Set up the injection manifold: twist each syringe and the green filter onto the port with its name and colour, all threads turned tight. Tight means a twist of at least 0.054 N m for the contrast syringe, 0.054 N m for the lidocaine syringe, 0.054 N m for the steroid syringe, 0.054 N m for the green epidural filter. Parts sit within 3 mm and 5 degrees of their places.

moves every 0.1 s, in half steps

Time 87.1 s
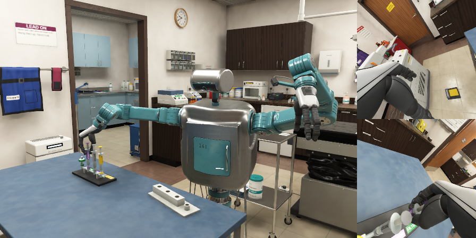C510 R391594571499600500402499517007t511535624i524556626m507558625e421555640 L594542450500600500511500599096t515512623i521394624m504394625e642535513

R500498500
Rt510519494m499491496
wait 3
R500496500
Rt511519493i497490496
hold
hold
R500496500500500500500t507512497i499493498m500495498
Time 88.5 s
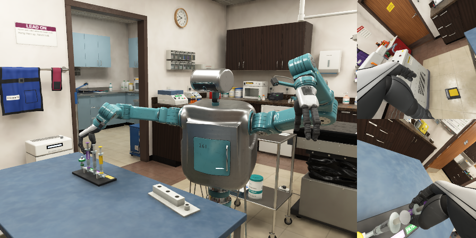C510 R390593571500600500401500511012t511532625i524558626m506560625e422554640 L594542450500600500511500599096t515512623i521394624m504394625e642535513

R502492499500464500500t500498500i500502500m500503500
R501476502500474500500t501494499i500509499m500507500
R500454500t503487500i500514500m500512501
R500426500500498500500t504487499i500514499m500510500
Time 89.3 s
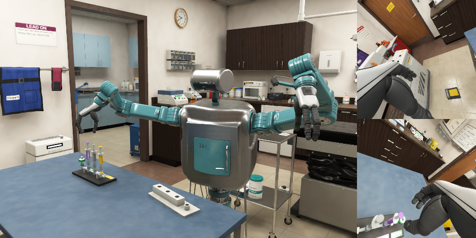C510 R392566573500600499401500487039t515519624i524574625m506573625e422550642 L594542450500600500511500599096t515512623i521394624m504394625e642535513

R526454553502452499500i500499500
R530474564500444500500
R531484564500442500500
R533488561500444500500
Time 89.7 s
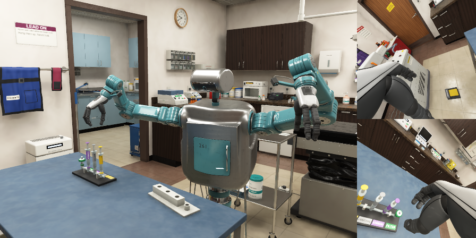C510 R398560586499600500414499449037t515520625i524573625m506573625e426554656 L594542451500600500511500599096t515512623i521394624m504394625e642535513

R529490556500446500500e521534550
R524492545501456498500e516528533
R516494533501470498500e509520516 Le499502498
R509494516500484500500
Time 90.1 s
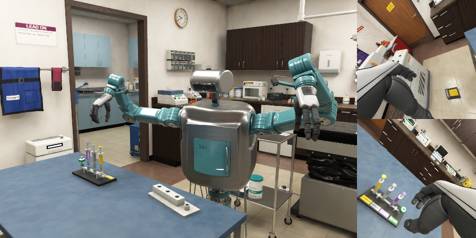C510 R403559595500600500432499427037t515520625i524573625m506573625e429560664 L594542450500600500511500599096t515512623i521394624m504394625e642536513

R502498508500494500500
R500502500
hold
hold
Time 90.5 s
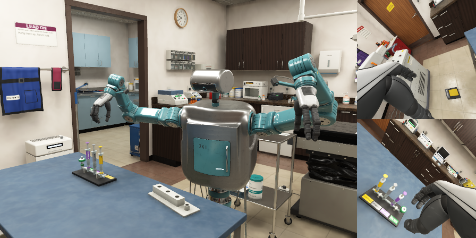C510 R403559595500600500433500426037t515520625i524573625m506573625e430561664 L594542450500600500511500599096t515512623i521394624m504394625e642536513

hold
hold
hold
hold
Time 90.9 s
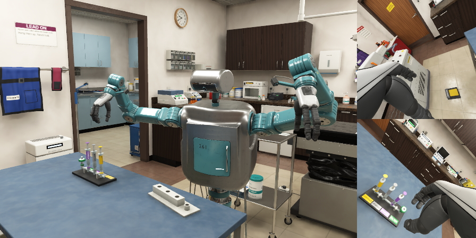C510 R403559595500600500433500426037t515520625i524573625m506573625e430561664 L594542450500600500511500599096t515512623i521394624m504394625e642536513

hold
hold
hold
hold
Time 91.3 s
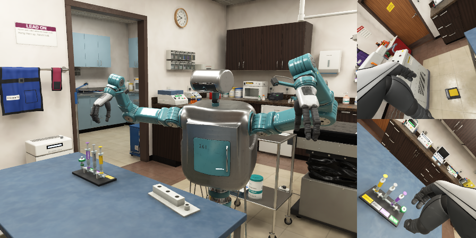C510 R403559595500600500433500426037t515520625i524573625m506573625e430561664 L594542451500600500511500599096t515512623i521394624m504394625e642536513

done
